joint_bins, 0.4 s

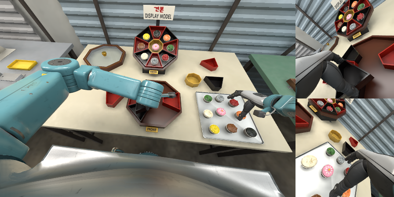R joints 21 92 -40 125 47 -41 52, 408 -391 84, 0 1 -100, 100 5 0, 96, tips 15 -11 123, 21 105 124, 4 105 125. L joints 78 16 -94 120 41 -115 127, 397 58 89, 1 0 -100, -87 -49 -1, 87, tips 15 3 125, 21 -99 126, 4 -99 125. Torso joints 336. Base. Head 6 57. Camera 128 7 528, 54 6 -84, 11 -99 0

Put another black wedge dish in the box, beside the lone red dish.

128 127 128 128 127 127 128 255 128 128 128 128 128 128 128 128 128 149 53 109 58 180 130 188 192 128 128 128 128 128 128 128 128 128 129 128 128 128 128 128
